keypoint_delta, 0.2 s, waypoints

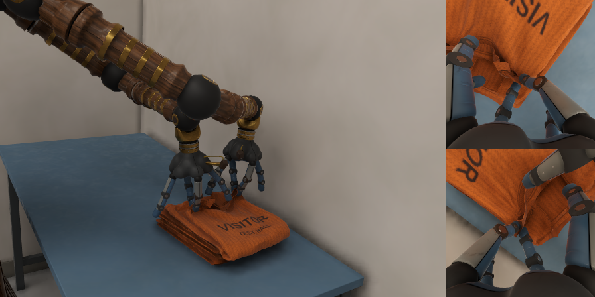R 88 570 1385, -9 99 -10, -59 3 81, 0, tips 0 -12 183, 116 0 177, 0 6 182, -115 0 177. L -47 575 1247, 14 99 2, 39 -3 -92, 0, tips 0 9 181, 115 0 177, -1 -11 182, -123 0 175. Base. Camera 1489, 2 30 96, 100 -7 0

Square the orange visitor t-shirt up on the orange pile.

R497495505503500495503501495t500538473i500500500m500450460r499500500 L494495505501499492498501500t500464475i500500500m500549459r493500495 B500500500
